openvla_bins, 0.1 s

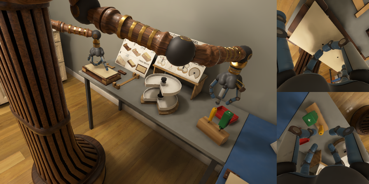R 479 41 1023, -11 81 58, -77 -44 47, 62, tips 0 -41 179, 41 0 179, 0 41 179, -41 0 179. L -382 -254 1646, -9 81 58, 64 -40 66, 5, tips 0 12 163, 133 0 168, 0 -13 163, -132 0 168. Base. Camera 866, 9 -81 -58

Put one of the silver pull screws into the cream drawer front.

137 134 120 128 129 128 81 128 128 128 128 128 128 128 128 128 128 128 128 128 128 128 128 128 128 0 128 128 128 128 128 128 128 128 128 128 128 128 128 128 128
